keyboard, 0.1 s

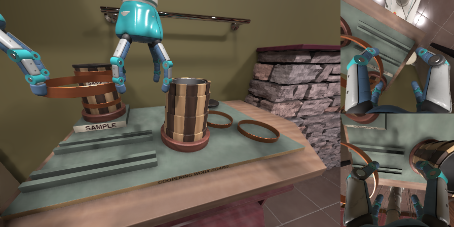R -63 47 260, -9 100 4, 89 10 -44, 101, tips 0 -57 124, 58 0 123, 0 58 123, -57 0 123. L -249 42 171, 6 100 5, -7 5 -100, 101, tips 0 58 123, 57 0 123, 0 -57 123, -58 0 123. Base. Head -24 26. Camera 256, 0 43 90, 100 0 0

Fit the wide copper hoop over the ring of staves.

R> d16 r11 w5 e1 j1 z7 thumb 0 -2 -1 L> d16 r11 w7 e1 l1 z3
